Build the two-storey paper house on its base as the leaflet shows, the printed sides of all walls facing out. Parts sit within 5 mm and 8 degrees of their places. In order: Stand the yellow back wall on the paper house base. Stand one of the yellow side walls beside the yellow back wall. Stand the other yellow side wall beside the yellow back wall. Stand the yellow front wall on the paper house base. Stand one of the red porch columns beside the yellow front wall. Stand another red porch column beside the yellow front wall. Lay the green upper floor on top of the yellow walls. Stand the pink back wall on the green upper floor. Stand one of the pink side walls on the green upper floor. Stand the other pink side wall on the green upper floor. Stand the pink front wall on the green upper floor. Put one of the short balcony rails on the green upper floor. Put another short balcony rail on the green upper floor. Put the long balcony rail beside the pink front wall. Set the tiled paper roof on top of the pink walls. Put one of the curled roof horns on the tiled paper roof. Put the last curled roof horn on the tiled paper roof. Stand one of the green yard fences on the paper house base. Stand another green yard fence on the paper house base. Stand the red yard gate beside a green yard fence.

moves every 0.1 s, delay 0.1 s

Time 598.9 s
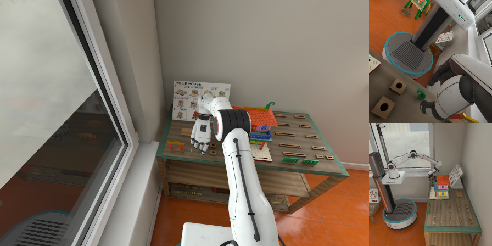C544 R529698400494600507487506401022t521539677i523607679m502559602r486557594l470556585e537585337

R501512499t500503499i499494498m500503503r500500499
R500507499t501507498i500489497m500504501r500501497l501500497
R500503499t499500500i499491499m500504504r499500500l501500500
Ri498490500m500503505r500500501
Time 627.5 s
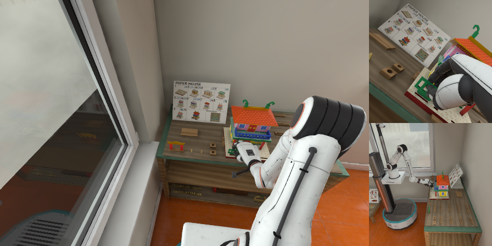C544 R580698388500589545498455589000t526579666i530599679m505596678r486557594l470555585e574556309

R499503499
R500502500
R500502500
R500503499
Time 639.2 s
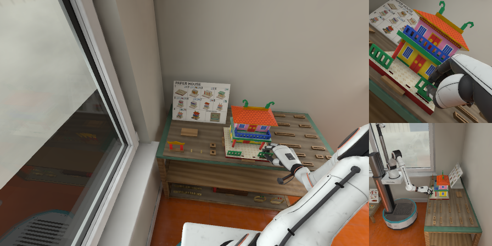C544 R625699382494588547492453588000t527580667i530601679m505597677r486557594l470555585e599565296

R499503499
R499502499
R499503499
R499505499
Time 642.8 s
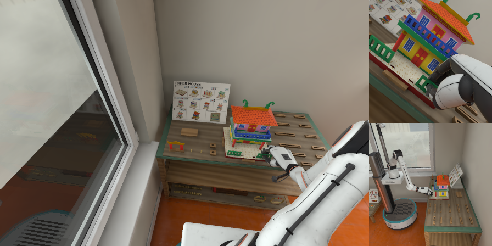C544 R625703382499591541498459591000t528581665i531600680m506597678r486557594l470555585e598565298

hold
hold
Rt498496502i500501500m500502500
Rt495482508i500506500m500505500
Rt494482508
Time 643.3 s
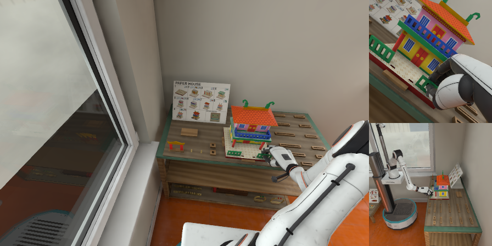C544 R625703382499591541498459591000t527578666i531601680m506598678r486557594l470555585e597565298

Rt495483507i500505500m500504500
Rt499496502i500502499m500501500
Rt501502500i499502499
Ri499501499
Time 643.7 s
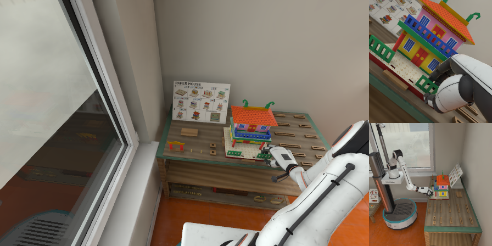C544 R625703382499591541498459591022t522561674i531606679m506602678r486557594l470555585e597565298

Ri499499499
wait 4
R500499499
hold
hold
R499500499
hold
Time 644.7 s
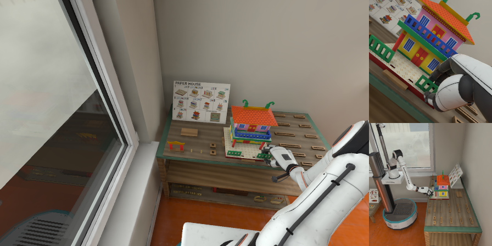C544 R625703382499591541498459591019t523564674i529606678m506602678r486557594l470555585e598565298

R499498499
R499495499
R500490499
R500482499
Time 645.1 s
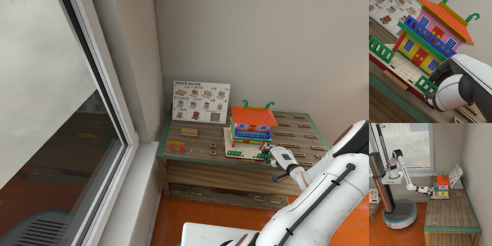C544 R625702381499591541498459591019t523564674i529606678m506602678r486557594l470555585e597564298

R496477499
R480477497
R460482495500501500500
R446487495501502500500
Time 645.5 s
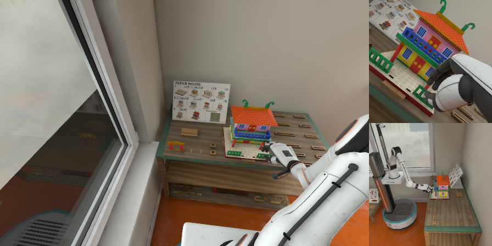C544 R620693381499591541498459591019t523564674i529606678m506602678r486557594l470555585e592557295

R439491496501502500500
R437494499500501500500
R435495502499501500500
R437495507
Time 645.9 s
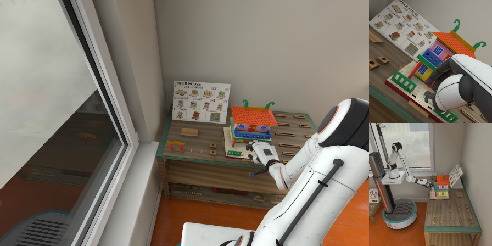C544 R594690380501591542501458591019t523564674i529606678m506602678r486557594l470555585e578549296

R437495510498500501500
R440494514498500501500
R441493516498499500500
R440493517
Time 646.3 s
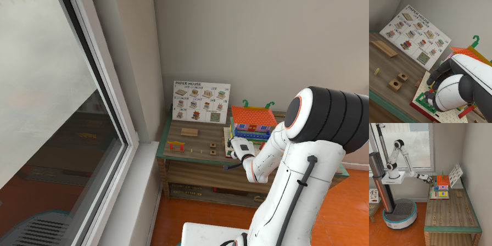C544 R566687386501592539503461592019t523564674i529606678m506602678r486557594l470555585e561544299

R440493517499499501500
R441492515500499501500
R440490512
R439490509502499501500
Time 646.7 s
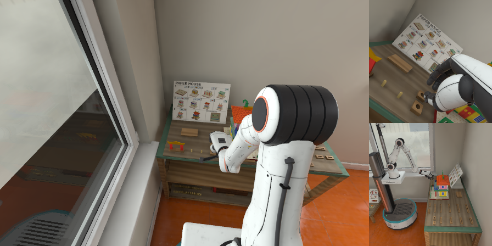C544 R540685393501593537502463593019t523564674i529606678m506602678r486557594l470555585e545542300

R438491507503498501500
R439493505503499500500
R438495505503499500500
R441500504
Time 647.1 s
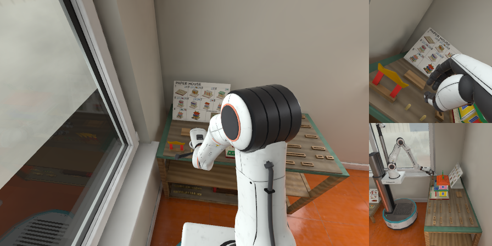C544 R512681397501592540501460592019t523564674i529606678m506602678r486557594l470555585e531542299

R444503505500500500500
R456505505499500500500
R470504504499500500500
R486502501499500501500
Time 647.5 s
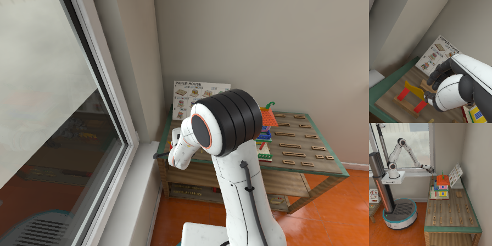C544 R490683399501592540501460592019t523564674i529606678m506602678r486557594l470555585e518546300

R497500499
hold
hold
hold
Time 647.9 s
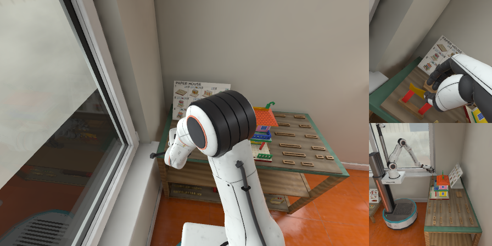C544 R488684399501592539502461592019t523564674i529606678m506602678r486557594l470555585e516547301

hold
R502499500
R503498500
hold
hold
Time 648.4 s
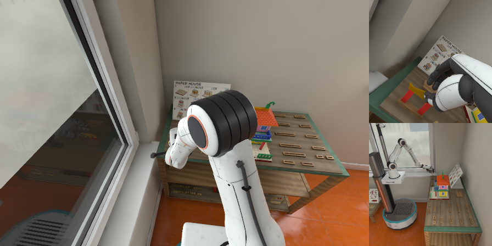C544 R489684400501592539502461592019t523564674i529606678m506602678r486557594l470555585e517547301

hold
R499505501501500500500
R498512502
R499517501501501499500
R501519499
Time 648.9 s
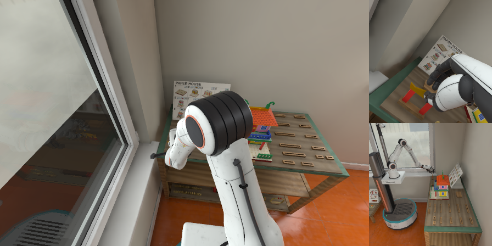C544 R488686400501592540502460592019t523564674i529606678m506602678r486557594l470555585e515549303

R501516499
R501510499
R501504499
hold
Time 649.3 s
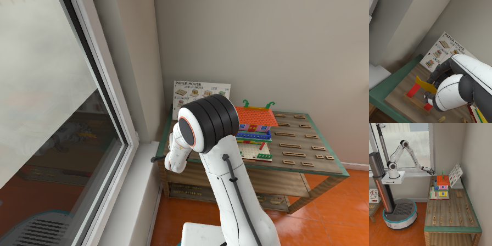C544 R488693401502592540502460591019t523564674i529606678m506602678r486557594l470555585e512553307

hold
hold
Rt503515494i501496501m500495500
hold
Rt503512494i501496501
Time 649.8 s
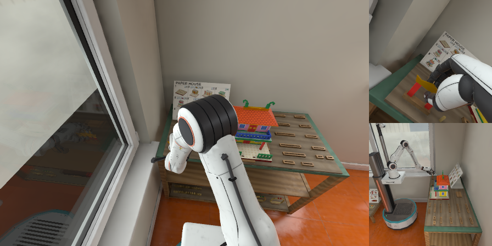C544 R488694401502591540502460591014t524568672i530605678m506601678r486557594l470555585e512554308

Ri500494500
Rt501505496i500493499m499498499
Rt501507495i499492499m499497498
Rt501509494i499491498m499496498
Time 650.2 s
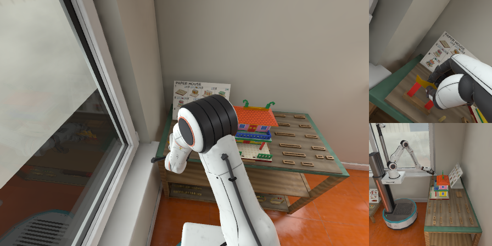C544 R488694401502591540502460591000t526578667i530599679m506598678r486557594l470555585e512554308

Rt501510494
Rt501511494m501497499
Rt501509496m502497500
hold
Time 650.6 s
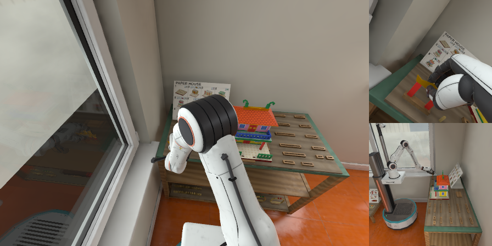C544 R488694401502591540502460591000t526579666i530598679m505597677r486557594l470555585e512554308

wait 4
R500499499
hold
hold
hold
R501491499
R503483498
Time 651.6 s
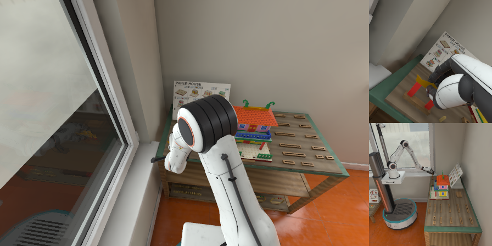C544 R488694401502591540502460591000t526579667i530599679m506597678r486557594l470555585e512554308

R518479495500498501500
R535480492500497501500
R548483489500498500500
R555485488500498500500
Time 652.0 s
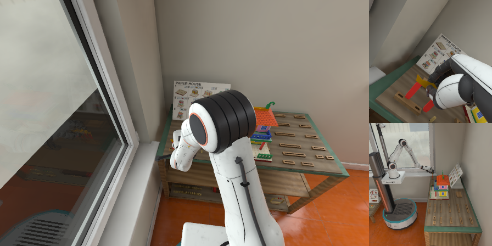C544 R495686399501591541500459591000t526580666i530599679m507597678r486557594l470555585e519547303

R558486489500498500500
R559486490499499500500
R557487490497500500500
R556486491496501499500
